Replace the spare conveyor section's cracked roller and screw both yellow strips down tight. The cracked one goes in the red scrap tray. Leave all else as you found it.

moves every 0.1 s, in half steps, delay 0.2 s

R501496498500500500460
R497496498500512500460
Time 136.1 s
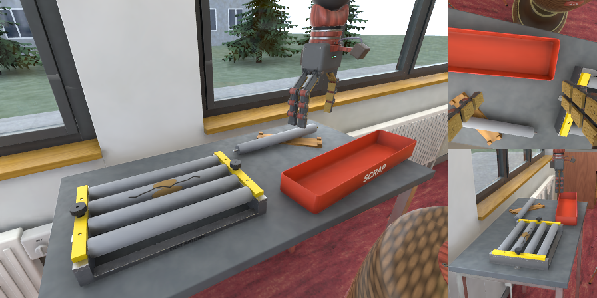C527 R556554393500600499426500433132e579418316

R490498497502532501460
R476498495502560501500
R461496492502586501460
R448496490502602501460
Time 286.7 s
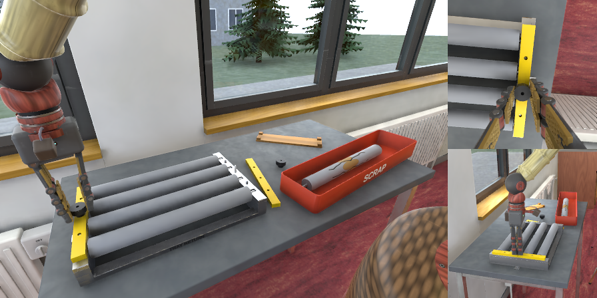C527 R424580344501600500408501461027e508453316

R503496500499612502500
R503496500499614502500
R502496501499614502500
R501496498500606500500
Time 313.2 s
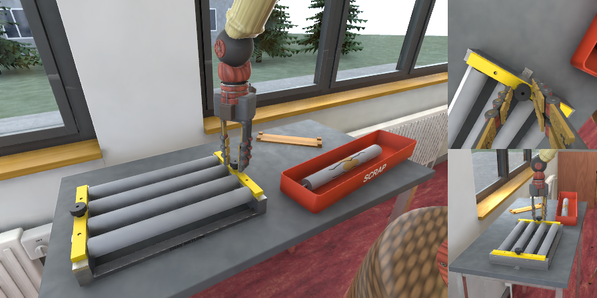C527 R506579387500600500592500461037e552432332

R503498500500388500500
R503496500500432500500
R501496498502476501500
hold
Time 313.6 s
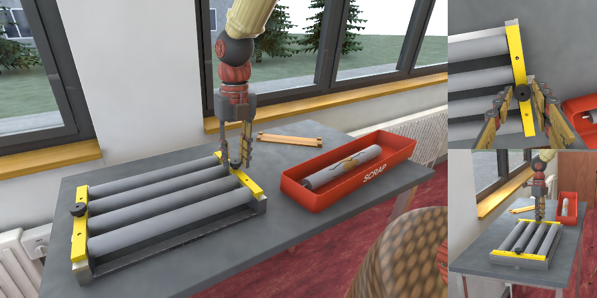C527 R507579387500600500591500541036e552432332

R501498498500500500500
hold
hold
R503498500500550500490
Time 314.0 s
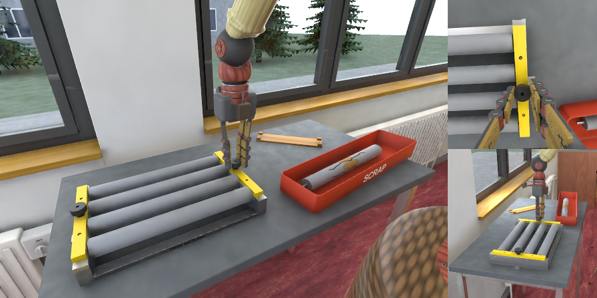C527 R507579387500600500589500545028e552432332

R503498500499600502500
R503498500499618502500
R503498500499620502500
R501498498499620502500
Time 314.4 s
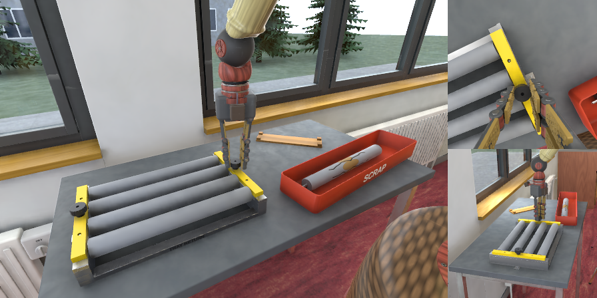C527 R507579387500600500599500488027e552432332

R501498498499618502500
R501498498500618503500
R501498498500620503500
R501498498500620503500
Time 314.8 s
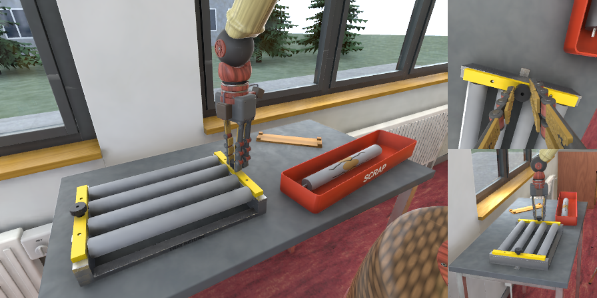C527 R507579387501600500562500421027e552432332

R501498498500620503500
R500498500500620503500
R500498500500618503500
R500498500500618503500
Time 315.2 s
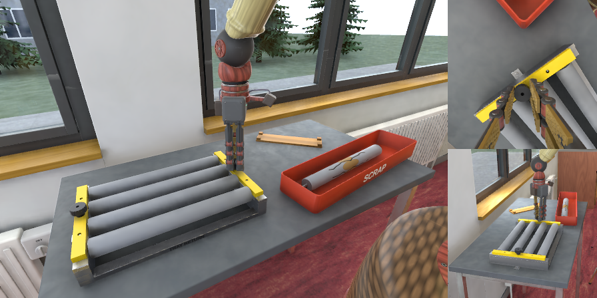C527 R507579387501600500466500406027e552432332

R500498500500620503500
R500498500502620501500
R500498500502620501500
R500498500500620503500
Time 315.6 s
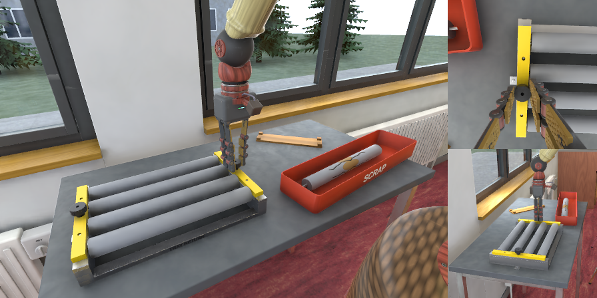C527 R507579387501600499405501468027e551432332

R502498501502618501500
R502498501502618501500
R502498501502620501500
R502498501502620501500
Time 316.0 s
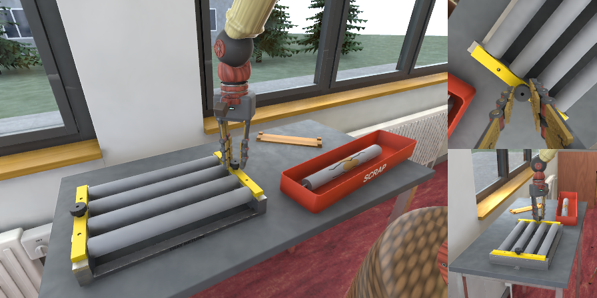C527 R507579387501600499410501544027e551432332

R502498501502620501500
R502498501502620501500
R502498501502618501510
R502498501502618501500
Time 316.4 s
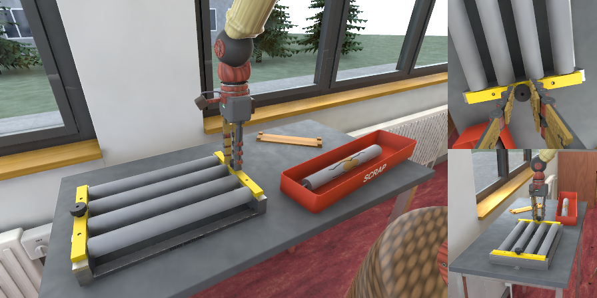C527 R506579387500600499491501600027e551432333

R503498500502612501500
R503498500502570501500
R503496500502524501500
hold
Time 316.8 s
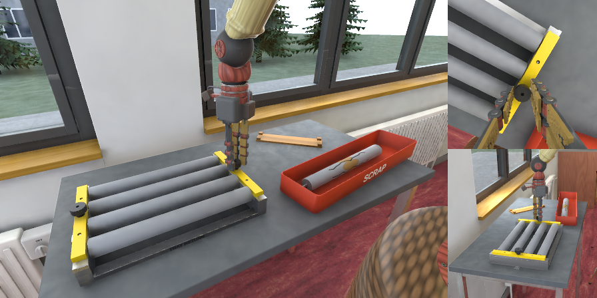C527 R506580387500600500560500580037e552432332

hold
hold
hold
R503498500500450500500
R504498498501400498500
